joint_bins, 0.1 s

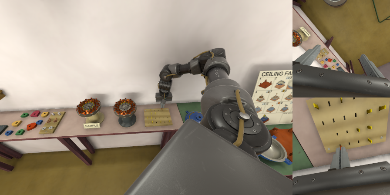R joints 91 71 -120 93 -60 -1 154, 420 -561 62, 0 0 -100, 67 74 0, 2. L joints 138 10 -137 67 -82 56 130, 584 244 498, 0 0 -100, 0 100 0, 110. Torso joints 791. Base. Head -46 43. Camera 109 -61 692, 51 -53 -68, -72 -69 0

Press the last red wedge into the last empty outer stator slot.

128 128 128 128 128 128 128 0 128 127 127 127 128 129 128 255 128 128 128 128 128 128
